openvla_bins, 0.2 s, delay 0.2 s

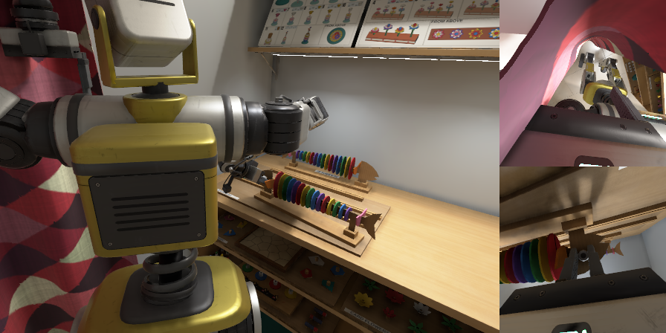R 44 50 989, 55 33 77, -71 -29 64, 19. L -397 -144 541, -3 92 38, 98 -5 21, 110. Base. Camera 520, 3 -92 -38

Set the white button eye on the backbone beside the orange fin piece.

130 127 130 128 128 128 0 128 128 128 128 128 128 255 128 128 128
